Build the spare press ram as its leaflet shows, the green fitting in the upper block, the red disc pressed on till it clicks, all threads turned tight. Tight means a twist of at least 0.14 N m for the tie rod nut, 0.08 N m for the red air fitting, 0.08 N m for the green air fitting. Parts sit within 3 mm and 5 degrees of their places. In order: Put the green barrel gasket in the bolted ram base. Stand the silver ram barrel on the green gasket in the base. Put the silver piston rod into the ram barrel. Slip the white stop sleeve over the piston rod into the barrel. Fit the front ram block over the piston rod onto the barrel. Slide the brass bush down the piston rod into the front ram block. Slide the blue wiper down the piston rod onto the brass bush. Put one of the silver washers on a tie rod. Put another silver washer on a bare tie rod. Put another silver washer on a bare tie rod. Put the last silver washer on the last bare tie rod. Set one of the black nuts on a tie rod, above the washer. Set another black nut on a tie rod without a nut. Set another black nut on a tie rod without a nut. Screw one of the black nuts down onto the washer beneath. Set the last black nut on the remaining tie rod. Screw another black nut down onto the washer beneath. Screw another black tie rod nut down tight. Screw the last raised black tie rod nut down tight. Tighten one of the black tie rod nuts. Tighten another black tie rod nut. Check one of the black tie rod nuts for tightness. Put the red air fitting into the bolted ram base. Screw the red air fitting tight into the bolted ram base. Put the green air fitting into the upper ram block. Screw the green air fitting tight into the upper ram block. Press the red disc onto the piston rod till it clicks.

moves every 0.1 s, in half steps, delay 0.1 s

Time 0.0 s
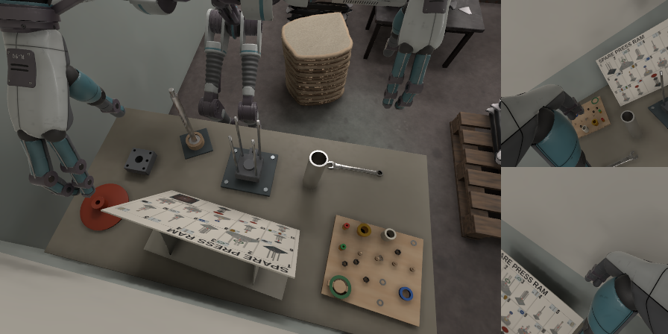C564 R434587306500600500482500402119t521486652i530630654m506630655e355578398 L566607355500600500518500598119t521513652i530370654m506370654e624625451

hold
B500501500
B500505500
B500510500
B500515500
B500520500
B500524500
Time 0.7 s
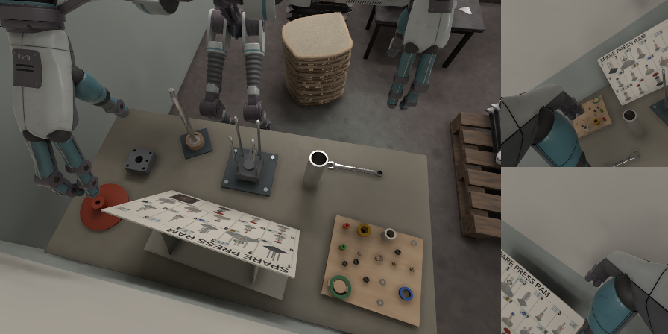C564 R437587306500600500482500402119t521486652i530630654m506630655e358578398 L569607355500600500518500598119t521513652i530370654m506370654e627625450

B500528500
B500531501
B500534501
B500536500
B500538500
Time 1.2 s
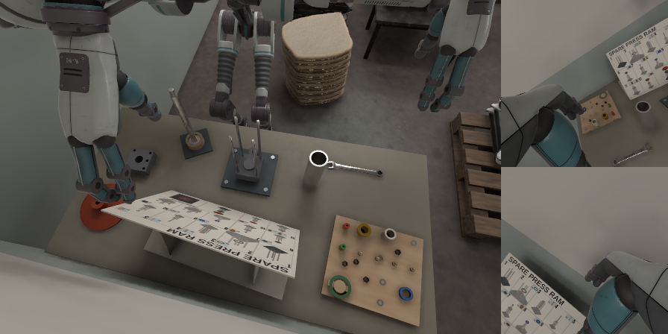C564 R452587303500600500482500402119t521486652i530630654m506630655e373578395 L584607352500600500518500598119t521513652i530370654m506370654e642625448

B500539500
B500539500
B500538500
B500537501
B500535501
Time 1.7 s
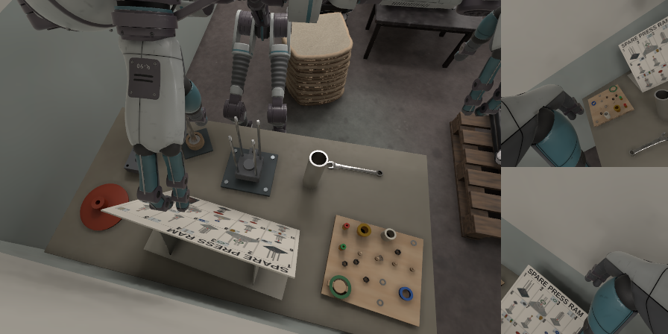C564 R472587300500600500482500402119t521486652i530630654m506630655e393578392 L604607349500600501518500598119t521513652i530370654m506370654e662625445

B500533500
B500530500
B500526500
B500522500
B500518500
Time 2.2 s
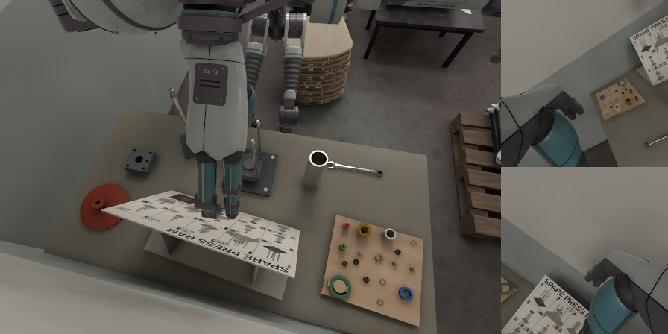C564 R489587297499600500483500402119t521486652i530630654m506630655e410578389 L621607346500600501517500598119t521513652i530370654m506370654e678625442

B500513500
B500508500
hold
hold
hold
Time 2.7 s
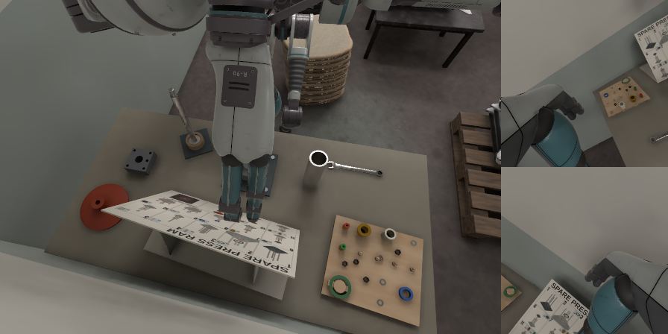C564 R495587296499600500483500402119t521486652i530630654m506630655e416578387 L627607345499600501517500598119t521513652i530370654m506370654e684625441

hold
L502504498500500502500
L505506495501502504500
L503510492503502507500
L504514491504502509500
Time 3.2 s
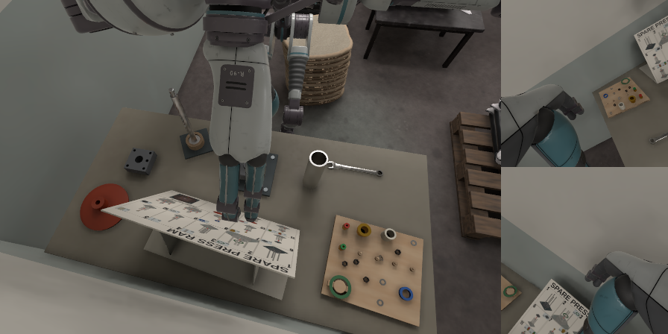C564 R495587296500600500483500402119t521486652i530630654m506630655e415578388 L626608345498600501518500598119t521513652i530370654m506370654e684625441

L504518489504504511500
L505522485506504513500e497526491
L506526481507506516500e496532487
L502528476507506519500e495534485
L501532474506508521500e494536487
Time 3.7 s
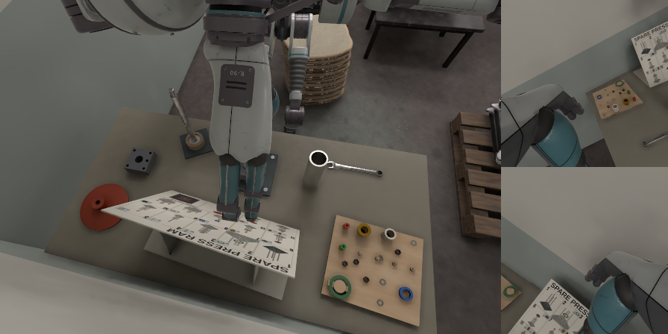C564 R495587296500600500483500402119t521486652i530630654m506630655e415578388 L627613342488599506522497598119t521514652i530370654m506370654e684630439

L499534471506508523500e493538484
L496536467506508523500e490540478
L491536462508510526500e487542471
L485538459507510528500e485542469
L482538456507510530500e484540467
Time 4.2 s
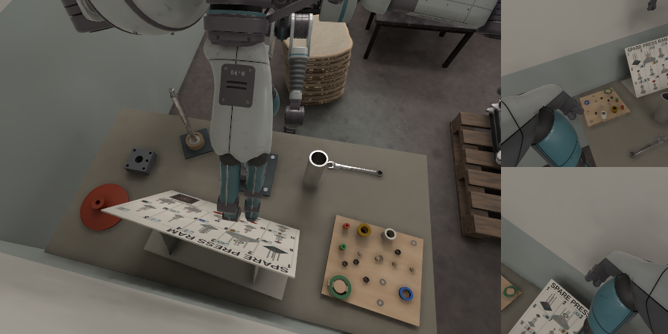C564 R495587296500600500483500402119t521486652i530630654m506630655e415578388 L625621334468594514530496595119t521513652i530370654m506370654e681640434

L476538453507512530500e480542462
L470538450505512529500e477540457
L465538445505512529500e474538453
L460536442505512527500e472534452
L456534439505512527500e469528446
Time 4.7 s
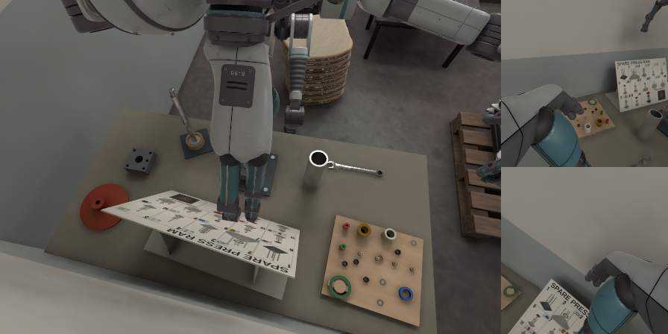C564 R495587296499600500483500402119t521486652i530630654m506630655e415578388 L618630322447581524541499591119t521514652i530370654m506370654e676650424

L453534437503512527500e469524448
L447532435503510527500e467522447
L444530437502510525500e466514443
L442526437502510523500e465508445
L440522436502508521500e465504447
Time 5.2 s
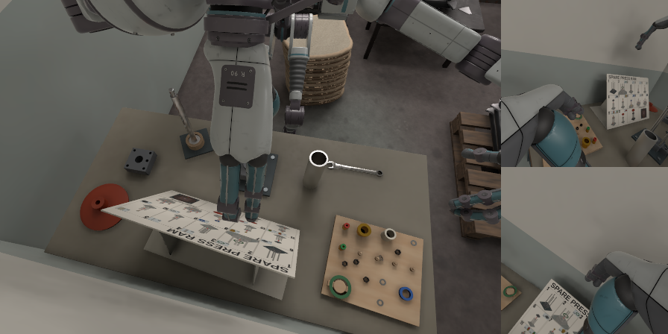C564 R495587296499600500483500402119t521486652i530630654m506630655e415578388 L604638306433566535551506586119t521514652i530370654m506370654e667656409

L440520438501506518500e465500447
L441516443499506516500e464496451
L443514445499504514500e466492453
L444510449500502512500e467490455
L448508452500502510500e469488458
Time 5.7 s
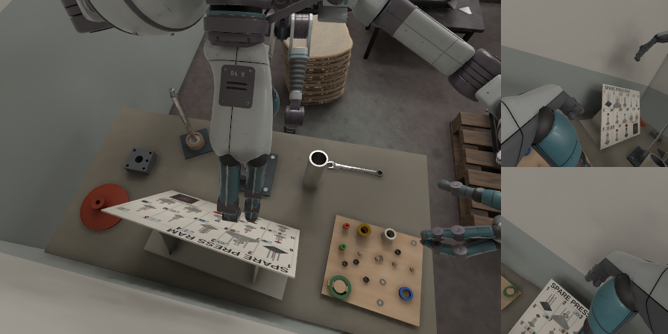C564 R495587296499600500483500402119t521486652i530630654m506630655e415578388 L588642291426554541555514582119t521513652i530370654m506370654e657655394

L451506455499502508500e470486462
L455504459499502506500e470486464
L460500464499500506500e475484471
L465500469e480484476
L472500475e483486481
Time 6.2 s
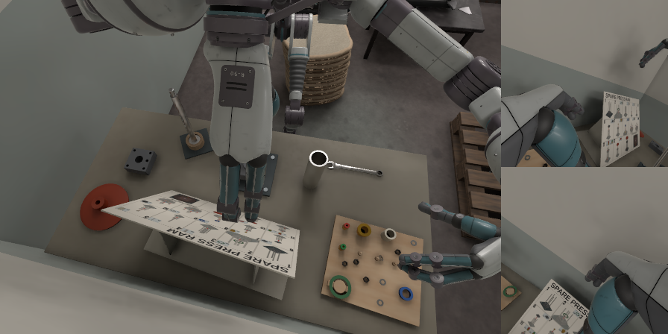C564 R495587296500600500483500402119t521486652i530630654m506630655e415578388 L575643279424548543556518581119t521513652i530370654m506370654e648652384

L477500480498500502500e485490483
L481498482e488490488
L488500488500500502500e492494490
L493498493e495496495
hold
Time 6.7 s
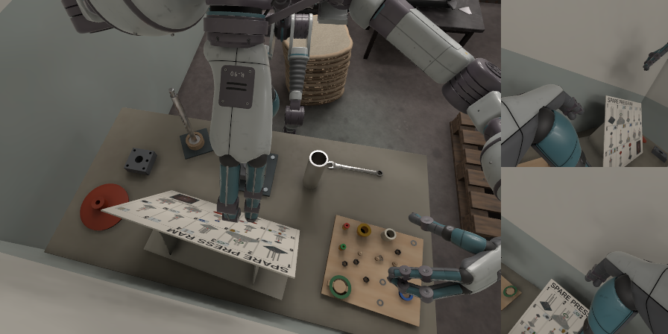C564 R495587296500600500483500402119t521486652i530630654m506630655e415578387 L569643274423547543556519580119t521514652i530370654m506370654e644649379

L498498500
hold
hold
R481504505 L496514491t500499500i500501500m500501500
R459510513 L491528482t500496501i500504501m500504500
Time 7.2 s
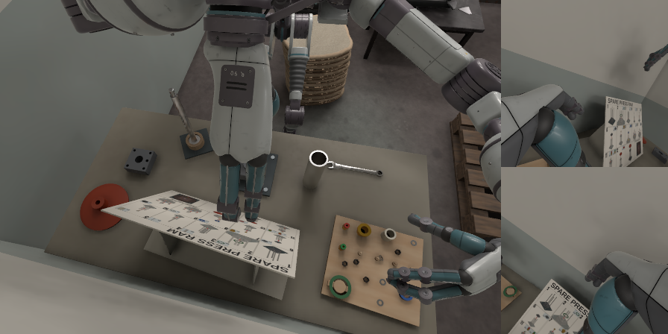C564 R495587296500600500483500402119t521486652i530630654m506630655e415578388 L569643274423547542556520581119t521514652i530370654m506370654e644648379

R431516520 L483546470t500493501i500507501m500508500
R414522525 L479558462t500491501i500509501m500510500
R402524527 L474570453t500490500i500510500m500511500
R399526528 L475574449500498500500t500489500i500510500m500511500e440514463
R397526530502498500500 L475576449t500489500i500510500m500511500e434510460
